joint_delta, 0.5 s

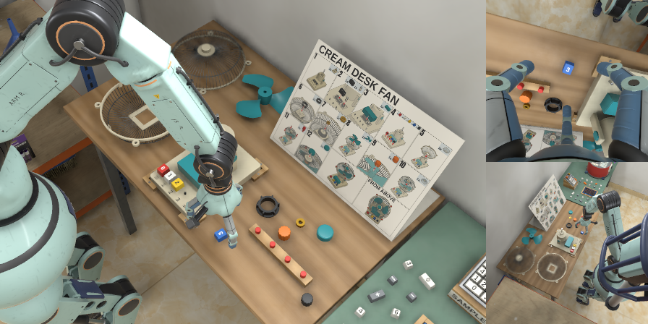R joints 43 34 116 12 25 -127, 300 -309 82, 0 0 -100, 30 95 0, 106, tips 0 -64 147, 51 30 147, -52 30 147. Torso joints 278. Base. Camera -75 -794 1168, 39 43 -81, 74 -67 0

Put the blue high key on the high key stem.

R498522496507483579462t500515500i481489491m519489493 B500500500
